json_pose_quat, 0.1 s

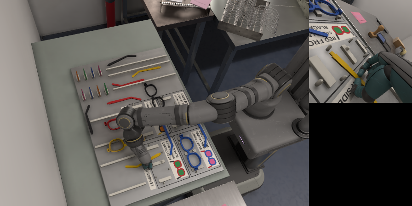R 567 70 9, -1 5 -100, -17 98 5, 0, tips 15 28 90, 17 45 91, 5 36 55. Base. Camera 755 419 1088, -25 -46 -85, -93 35 9
{"arm": {"position": [0.567, 0.070, 0.009], "rotation": [0.001, 0.087, -0.996, -0.027], "gripper": 0.000, "thumb": [0.015, 0.028, 0.090], "index": [0.017, 0.045, 0.091], "middle": [0.005, 0.036, 0.055]}, "base": [0.000, 0.000, 0.000]}

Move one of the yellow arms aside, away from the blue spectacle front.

{"arm": {"position": [0.566, 0.071, 0.018], "rotation": [0.001, 0.087, -0.996, -0.028], "thumb": [0.015, 0.034, 0.088], "index": [0.017, 0.040, 0.088], "middle": [0.005, 0.036, 0.054]}}
